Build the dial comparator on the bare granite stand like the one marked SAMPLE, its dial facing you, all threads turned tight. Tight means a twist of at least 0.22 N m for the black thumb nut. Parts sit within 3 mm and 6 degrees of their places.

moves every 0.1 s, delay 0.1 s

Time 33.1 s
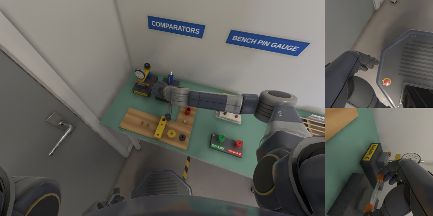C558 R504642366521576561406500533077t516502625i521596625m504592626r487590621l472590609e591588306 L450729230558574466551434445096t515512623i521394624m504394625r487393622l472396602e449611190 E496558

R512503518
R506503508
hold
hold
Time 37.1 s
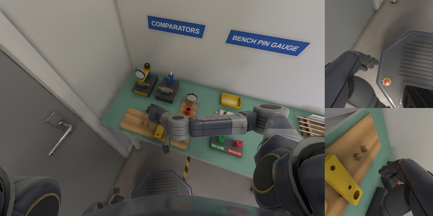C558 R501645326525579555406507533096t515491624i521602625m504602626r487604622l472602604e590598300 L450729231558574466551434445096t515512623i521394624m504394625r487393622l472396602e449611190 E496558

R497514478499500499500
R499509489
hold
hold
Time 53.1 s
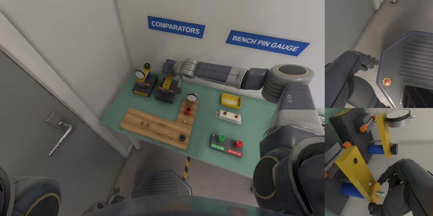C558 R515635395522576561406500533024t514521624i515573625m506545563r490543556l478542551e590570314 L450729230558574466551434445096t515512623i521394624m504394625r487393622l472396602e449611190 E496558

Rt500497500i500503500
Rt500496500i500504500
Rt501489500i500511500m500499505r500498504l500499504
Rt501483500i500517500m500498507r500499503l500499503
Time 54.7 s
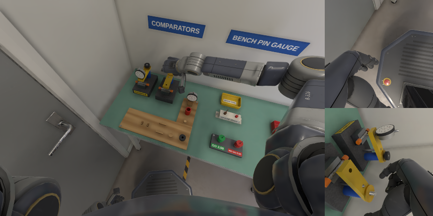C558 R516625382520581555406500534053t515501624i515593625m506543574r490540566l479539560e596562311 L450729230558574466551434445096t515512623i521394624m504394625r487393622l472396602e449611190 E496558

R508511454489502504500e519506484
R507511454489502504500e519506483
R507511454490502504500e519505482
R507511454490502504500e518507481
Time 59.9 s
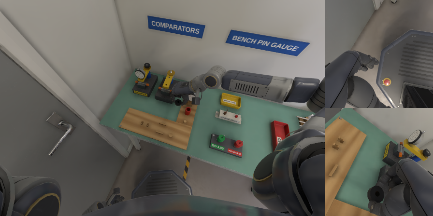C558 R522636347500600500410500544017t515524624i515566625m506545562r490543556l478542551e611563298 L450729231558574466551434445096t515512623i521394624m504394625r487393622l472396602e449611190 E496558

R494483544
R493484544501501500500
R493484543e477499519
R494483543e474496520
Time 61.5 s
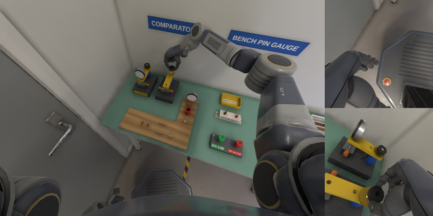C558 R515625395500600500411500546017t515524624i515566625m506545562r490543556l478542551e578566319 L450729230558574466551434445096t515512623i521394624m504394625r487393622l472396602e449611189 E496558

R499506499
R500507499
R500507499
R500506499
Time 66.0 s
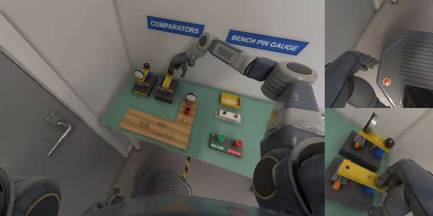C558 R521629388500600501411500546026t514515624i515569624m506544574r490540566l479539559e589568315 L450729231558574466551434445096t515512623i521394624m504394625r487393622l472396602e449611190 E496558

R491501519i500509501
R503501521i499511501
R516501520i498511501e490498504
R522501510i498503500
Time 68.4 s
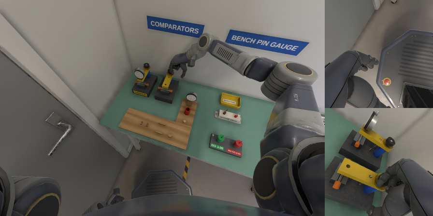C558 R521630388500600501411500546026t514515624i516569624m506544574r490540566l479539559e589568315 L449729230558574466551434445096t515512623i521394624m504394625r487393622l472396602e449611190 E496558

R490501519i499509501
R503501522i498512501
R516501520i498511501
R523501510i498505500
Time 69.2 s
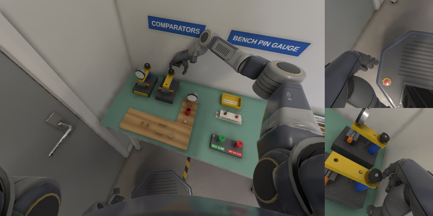C558 R526631393500600501411499546040t514515624i511596624m506544574r490540566l479539559e585569315 L450729230558574466551434445096t515512623i521394624m504394625r487393622l472396602e449611189 E496558

R491499476i504474501
R483499478i505468501
R477499483i506464500
R481499493i507460499
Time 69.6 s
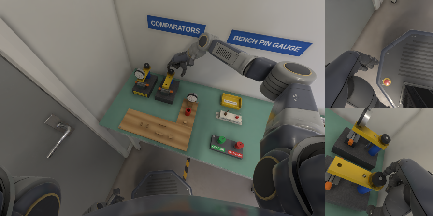C558 R521631388499600501412499548040t515515624i511596624m506544574r490540566l479539559e589568312 L450728228558574466551434445096t515512623i521394624m504394625r487393622l472396602e449610187 E496558

R496499512500498500500i504468496
R499501519
R496502518i500491498e480498508
R499501515i499499500
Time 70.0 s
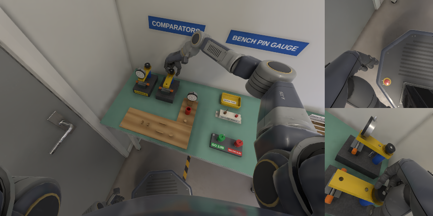C558 R515631393499600499411500545022t514516624i518561622m506544574r490540566l479539559e581570319 L450729231558574466551434445096t515512623i521394624m504394625r487393622l472396602e450611191 E496558

R503500509i499503501
Ri498505501
Ri498507501
Ri498508501
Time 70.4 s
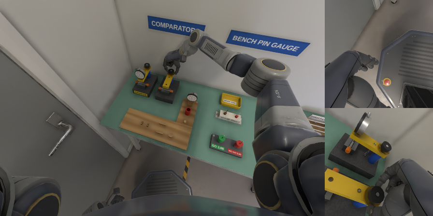C558 R515631395500600500411500545024t514516624i517566624m506544574r490540566l479539559e577569319 L450729230558574466551434445096t515512623i521394624m504394625r487393622l472396602e450611189 E496558

Ri498507501
Ri499507501
hold
R501499498i500503500
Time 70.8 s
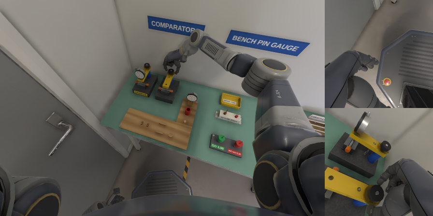C558 R515631395500600500411500546030t514515624i515576625m506544574r490540566l479539559e577569319 L450729230558574466551434445096t515512623i521394624m504394625r487393622l472396602e449611190 E496558

R507498495
R512498495
R514498501
R514499505
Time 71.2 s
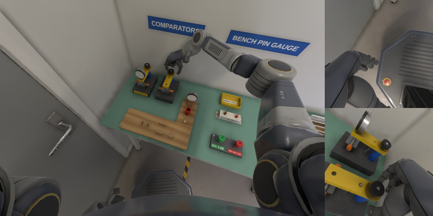C558 R518631394500600500411499546032t514515624i515580625m506544574r490540566l479539559e580569318 L450729230558574466551434445096t515512623i521394624m504394625r487393622l472396602e449611189 E496558

R517500503
R517500498i501495500
R516500491i501492500
R513500488i501491500
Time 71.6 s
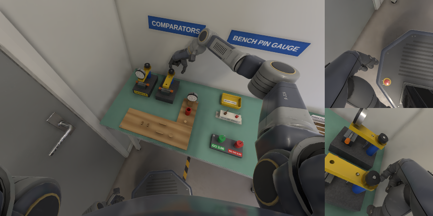C558 R525630395499600501411499546034t514515624i514585625m506544574r490540566l479539559e582570317 L450729230558574466551434445096t515512623i521394624m504394625r487393622l472396602e450611189 E496558

R511500494i502488500
R505500502i503488500
R492499510i501497500
R481500512i500503500e474496511
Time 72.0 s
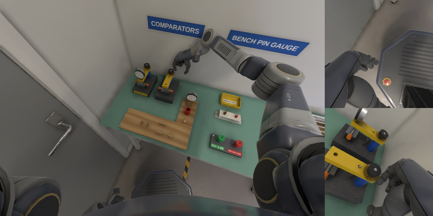C558 R528630396499600500411499546029t514515624i515574625m506544574r490540566l479539559e584571316 L450729230558574466551434445096t515512623i521394624m504394625r487393622l472396602e449611190 E496558

R476500506i500504500
R477499498i500503500
R480499491
R485500489
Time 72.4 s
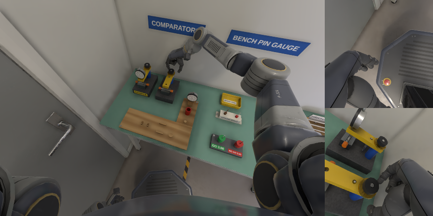C558 R518630397500600500411500546030t514516624i515578625m506544574r490540566l479539559e577569319 L450729230558574466551434445096t515512623i521394624m504394625r487393622l472396602e450611189 E496558

R493500493
hold
hold
Rt501506500i500494500
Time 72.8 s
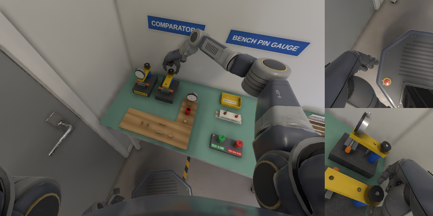C558 R515631395500600500411500546030t514516624i515578625m506544574r490540566l479539559e577570319 L450729230558574466551434445096t515512623i521394624m504394625r487393622l472396602e449611189 E496558

Rt501512500i500488500
Rt501512500i500488500
Rt500510500i500490500
Rt499500500i500498500
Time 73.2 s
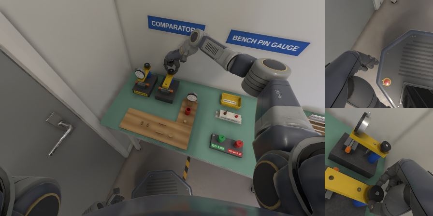C558 R515631395500600500411500546017t515524625i515568626m506544574r490540566l479539559e577570319 L450729230558574466551434445096t515512623i521394624m504394625r487393622l472396602e449611189 E496558

Rt501513496i502485495m500500499r500500498l500500499
Rt502526491i504473489m500500497r500500497l501500497
Rt504534487i506467485r500500497
Rt504534487i506469486m500500497r500500497l501501497
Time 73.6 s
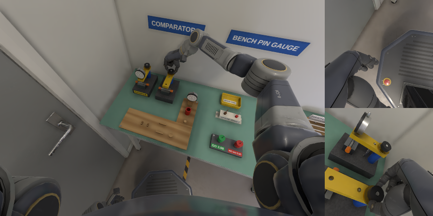C558 R515631395500600500411500546015t515525624i515565625m507544572r490540564l479539558e577570319 L450729230558574466551434445096t515512623i521394624m504394625r487393622l472396602e449611189 E496558

Rt504535486i506468485m500500497r500500497
R501499499500505500500m500500497r500500497l500500498
R501499499500518500500i506467485m500500497r500500497l500500498
R500499499500529499500e514481498
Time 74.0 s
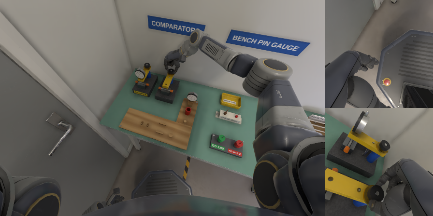C558 R515631395500600500414500552014t514526624i516565625m507544568r490540560l479540555e578569319 L450729230558574466551434445096t515512623i521394624m504394625r487393622l472396602e449611189 E496558

R500499499500531500500t506533487m500500497r500501497l500501498
R501499499500530501500i505468486m500500497l500501498
R501499499500528500500t508532488i505469487m500500497e495471504
R501499499500528500500
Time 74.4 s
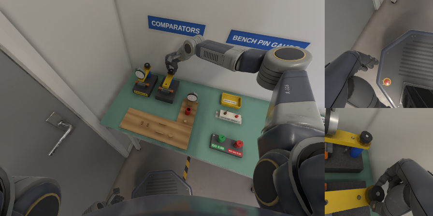C558 R515631395500600500445500584014t511526624i516566625m507544565r490541557l478541552e582560318 L450729230558574466551434445096t515512623i521394624m504394625r487393622l472396602e449611189 E496558

R501499499500528500500t510530489i505470488m500501498r500501499l500501499
R501499499500529500500i505471488e480481505
R502499499500525500500t512529490i505472489r499501499
R502499499500517500500t513528490i504473489r499502499
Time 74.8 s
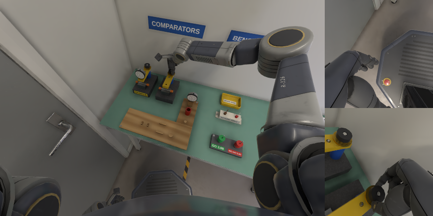C558 R515631395500600501478500598014t509526624i516566625m507545563r490541557l478542551e576550320 L450729230558574466551434445096t515512623i521394624m504394625r487393622l472396602e449611190 E496558

R501499499500512500500t513528490i501472488
R501499499500511500500t515530489i501470487
R501498499500510500500t516531489
R500498498499510500500t517533487i500468485e491497501
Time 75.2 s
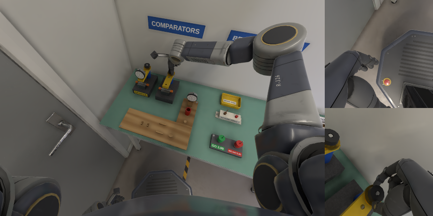C558 R515631395500600501499499600013t508527623i521565625m507545562r490543556l478542551e572549321 L450729230558574466551434445096t515512623i521394624m504394625r487393622l472396602e449611190 E496558

R501499498499514500500
R501499498500522500500t519533487i502468486
R501498498500522500500e479499503
R501499498499513500500t521533487i503470487
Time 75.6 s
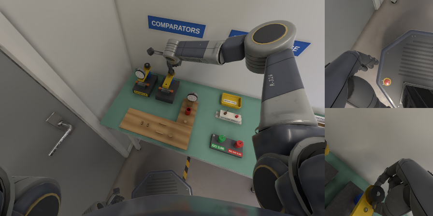C558 R515631395500600501524499597014t507526623i518565625m507545562r490543556l478542551e566548322 L450729230558574466551434445096t515512623i521394624m504394625r487393622l472396602e450611189 E496558

R501499498499507499500
R502499497500506500500t523532487i503472488
R502499498500499501500t523532488i505474490
hold
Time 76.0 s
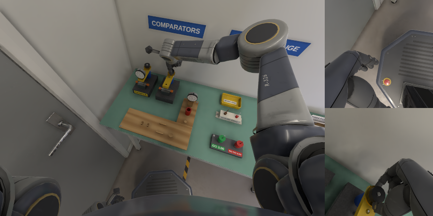C558 R515631395500600501531499595014t508526624i517565625m507545562r490543556l478542551e563548323 L450729230558574466551434445096t515512623i521394624m504394625r487393622l472396602e450611189 E496558

R499499499i501472488
R497499500500501500500t517531488i498469486
Ri499470486
Rt512520495i502481494
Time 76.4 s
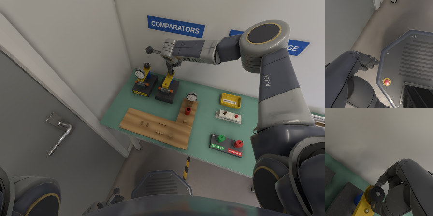C558 R515631396500600501528499596015t509525624i516565625m507545562r490543556l478542551e563548323 L450729230558574466551434445096t515512623i521394624m504394625r487393622l472396602e449611189 E496558

Rt505505500i502497500
Rt502500500i501502500
Rt503498500i501503500
Rt503497500i501504500
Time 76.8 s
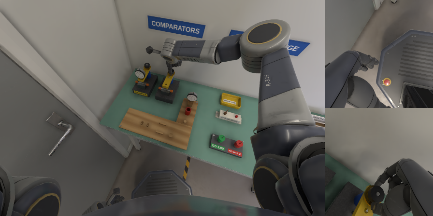C558 R515631396499600501529500596017t509524624i518567626m507545562r490543556l478542551e563548323 L450729230558574466551434445096t515512623i521394624m504394625r487393622l472396602e449611189 E496558

Rt503494500i501506500m500499502r500499501l500499501
R500500499t503487500i499515500m500499506r500499502
Rt503489500i498511500r500498506l501498505
Rt502494500i497507500m500500506r500499504l501499503
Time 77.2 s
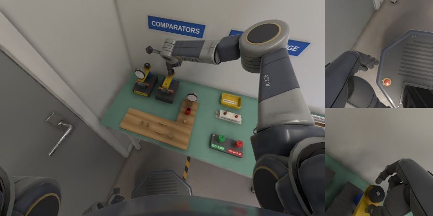C558 R515631396500600501530500596032t513514624i518579626m507544566r490542557l478541552e563548323 L450729230558574466551434445096t515512623i521394624m504394625r487393622l472396602e449611189 E496558

R500499499m500500506r500499507l501498504
Rl501499503
Rm499500503r500499503
R500495499r500500502l500500502
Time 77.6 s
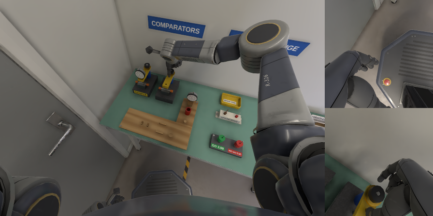C558 R515631396500600501530500596037t514511624i516582626m507544573r490540565l479539557e563548323 L450729230558574466551434445096t515512623i521394624m504394625r487393622l472396602e449611189 E496558

R500484499i499500499
R502477496501497499500m500500501l500500501
R507480488502490496500l500501501e513479495
R511488481504483492500
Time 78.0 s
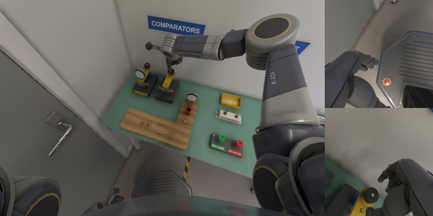C558 R515625395500600501528499596037t515511624i515582625m506544574r490540566l478539559e565545322 L450729230558574466551434445096t515512623i521394624m504394625r487393622l472396602e449611189 E496558

R514497475505478490500
R516503471505474488500l501500500e531492490
R517505469506473488500e533495488
R516506469506473488500
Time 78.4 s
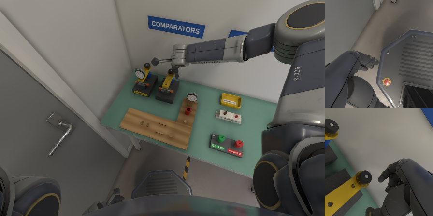C558 R522623384515598513489489599037t515511624i515582625m506544574r490540566l479539559e576537318 L450729230558574466551434445096t515512623i521394624m504394625r487393622l472396602e449611190 E496558

R516506469506472488500e531499486
R516505469506472488500e534502484
R517505469506473488500
R517505470506473488500
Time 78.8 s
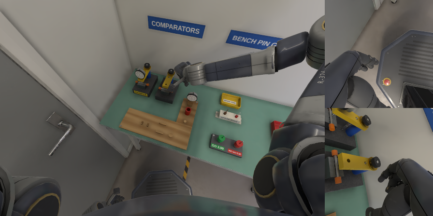C558 R530626371524592531447486584037t515511624i515582625m506544574r490540566l479539559e590536312 L450729230558574466551434445096t515512623i521394624m504394625r487393622l472396602e449611190 E496558

R517505470506473488500e533504477
R518506470506473487500e535510474
R518506470506473488500e536513469
R515507474505477490500e532515470
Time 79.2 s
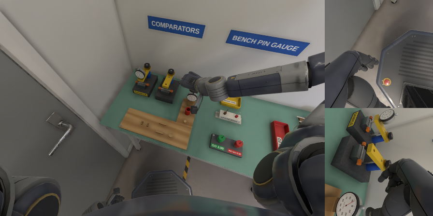C558 R537628359524583550416493553037t515511624i515582625m506544574r490540566l479539559e604538302 L450729230558574466551434445096t515512623i521394624m504394625r487393622l472396602e449611190 E496558

R511509485504484493500
R507510494502491496500
R502506498
hold
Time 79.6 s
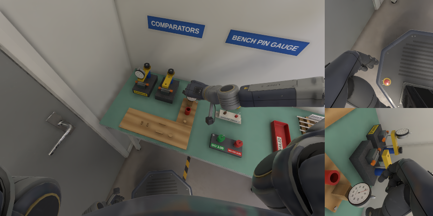C558 R541632353520579558406499534037t515511624i515582625m506544574r490540566l479539559e614543293 L450729231558574466551434445096t515512623i521394624m504394625r487393622l472396602e449611190 E496558

hold
hold
Ri500501501
R500500499t500496500i501506501m500500507r500499502l500500501
Rt500488501i503514501m499508528r500498518l502496509
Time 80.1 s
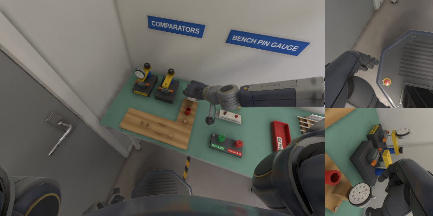C558 R541632354520579558406499534038t515511624i515583626m506544575r490540566l479539559e614544293 L450729231558574466551434445096t515512623i521394624m504394625r487393622l472396602e449611190 E496558

Rt500481500i505516500m498535546r498519546l500505533
Rt501482498i505514499m498559540r494555552l495534547
Ri503510498m499553520r498559534l492565532
Rm500525503r500542509l493558508
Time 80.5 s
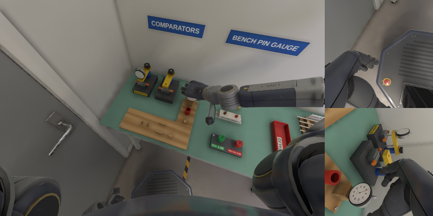C558 R542632353520579558406499534089t515491624i520602625m504588625r486574621l477557604e614544293 L450729231558574466551434445096t515512623i521394624m504394625r487393622l472396602e449611190 E496558

R500499499m500510499r502518498l497532494
Rt500499500r501511498l500510495
Rr500507499l500503498
hold
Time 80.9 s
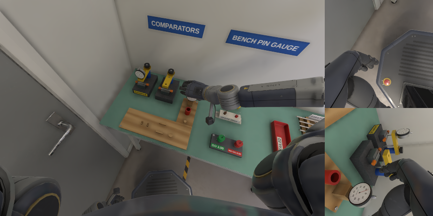C558 R542632354520579558406499534096t515488623i521606624m504606625r488605622l472602603e614544293 L450729231558574466551434445096t515512623i521394624m504394625r487393622l472396602e449611190 E496558

hold
R502513504500500499500t500509501i500496501m500494500r500495500l500495503
R504525508t500511501i500488501m500487500r500488500l500489505
R504525508t500514501i500487501m500487501r500489500l500489504
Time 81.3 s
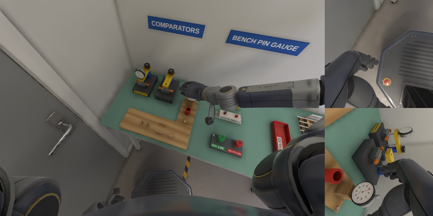C558 R542636355521579558406500534095t515493624i521603625m504603625r488603622l473598606e614546293 L450729231558574466551434445096t515512623i521394624m504394625r487393622l472396602e449611190 E496558

R503519506t500513500i500489500m500487500r500489500l500490503
R501510502t500513500i500489500m500488500r500489500l500488501
Rt500513500i500489500m500488500r500489500l500488500
Rt500512500i501489500m500488500r500489500l500490500
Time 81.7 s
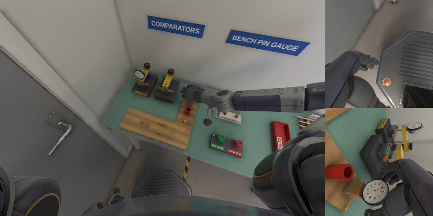C558 R543643357521579558406500534061t515509624i520586626m504585625r488588622l473582610e614555294 L450729230558574466551434445096t515512623i521394624m504394625r487393622l472396602e449611190 E496558

Rt500510500i501489500m500489500r500488500l500497500
Rt500502500i500499500m500501500r500495500l500503500
Rt501511498i499496499m500501499
Rt501520497i499492499m500499499
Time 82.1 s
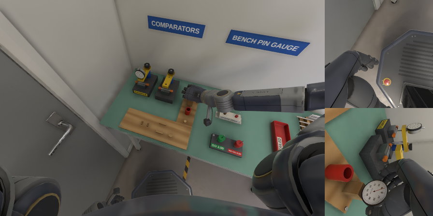C558 R543643357521579558406500534052t515513625i521581626m504579626r488577622l473578610e614555294 L450729230558574466551434445096t515512623i521394624m504394625r487393622l472396602e449611190 E496558

Rt501520497i500489499m500496499
Rt501521496i500485498m500492498r500497500l500497500
Rr500496500e503507496
R499499500t502520496l500497500e507519489
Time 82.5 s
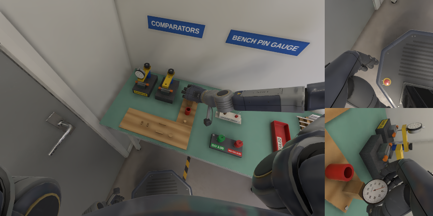C558 R543643357521579558406500534050t515516624i521582625m504580625r488576622l472578609e614555294 L450729231558574466551434445096t515512623i521394624m504394625r487393622l472396602e449611190 E496558

Rm501492499e509524485
Re508523485
Re506524485
Re506526483
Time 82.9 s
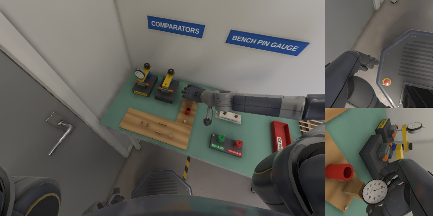C558 R543643357521579558406500534050t515516624i522581625m504579625r488574622l472576609e617564288 L450729231558574466551434445096t515512623i521394624m504394625r487393622l472396602e449611190 E496558

Re504527483
Re502529482
Re500531481
R500495499e499524484
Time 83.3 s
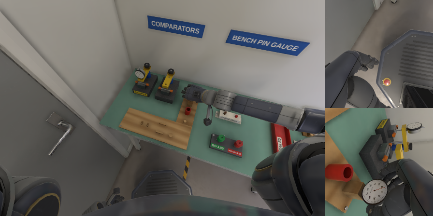C558 R543643357521579558406500534050t515516624i522581625m504579625r488574622l472576609e619575281 L450729230558574466551434445096t515512623i521394624m504394625r487393622l472396602e449611190 E496558

R499484499e501504494
R498472499
R496460500
R487457504
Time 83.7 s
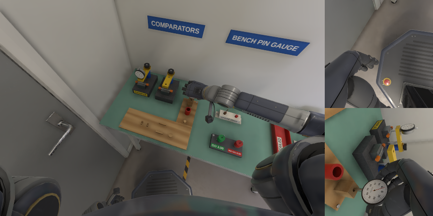C558 R543634357521579558406500534049t516516624i522581625m504579625r488574622l472576609e620578277 L450729230558574466551434445096t515512623i521394624m504394625r487393622l472396602e449611190 E496558

R471466511
R458476517
R454480519e471496544
R455480518501499500500e468492541
